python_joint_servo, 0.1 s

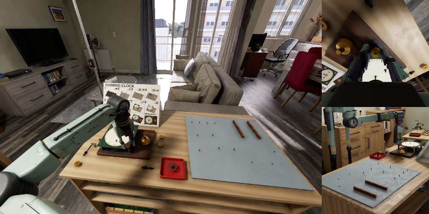R joints -67 92 81 111 -94 -97 106, 681 90 94, 1 0 -100, -49 87 0, 33. Torso joints 586. Base. Camera 244 -14 605, 82 -13 -56, -16 -99 0
arm.servo_j([-1.161, 1.600, 1.420, 1.935, -1.649, -1.696, 1.844])
arm.gripper.move(0.033)
torso.move(0.586)
base.move(0.000, 0.000, 0.000)

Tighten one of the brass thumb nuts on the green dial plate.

arm.servo_j([-1.165, 1.616, 1.435, 1.940, -1.657, -1.678, 1.310])
torso.move(0.588)
